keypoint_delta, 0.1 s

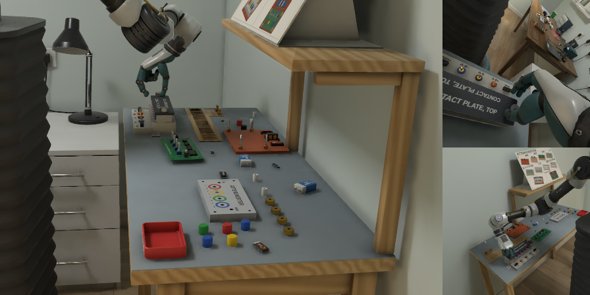R -196 394 1760, 1 100 0, -100 1 0, 36, tips 18 17 126, 24 68 126, 7 68 125, -10 40 66, -22 39 59. Base. Camera 474, 1 31 95, 100 -4 0

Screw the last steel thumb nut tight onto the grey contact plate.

R486500495481501500516500500t503518497i500500500m500500500r500500500l500500500 B500500500
